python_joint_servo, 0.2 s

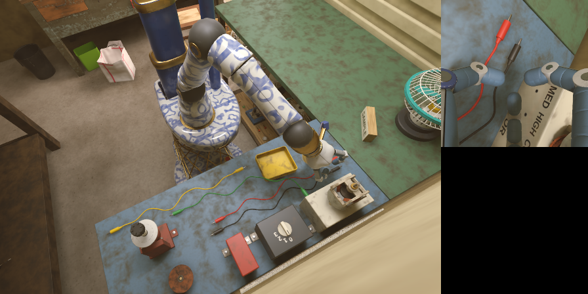R joints -8 23 12 100 35 37 -12, 556 272 59, 25 53 -81, 96 1 29, 26, tips 0 -21 133, 18 10 133, -18 10 133. Torso joints 403. Base. Camera 713 -155 775, -47 18 -86, 45 89 -7
arm.servo_j([-0.144, 0.406, 0.212, 1.747, 0.617, 0.641, -0.207])
arm.gripper.move(0.026)
arm.move_thumb(0.000, -0.021, 0.133)
arm.move_index(0.018, 0.010, 0.133)
arm.move_middle(-0.018, 0.010, 0.133)
torso.move(0.403)
base.move(0.000, 0.000, 0.000)

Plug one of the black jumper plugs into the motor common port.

arm.servo_j([-0.115, 0.436, 0.253, 1.746, 0.663, 0.623, -0.296])
arm.move_index(0.018, 0.010, 0.132)
arm.move_middle(-0.018, 0.010, 0.132)
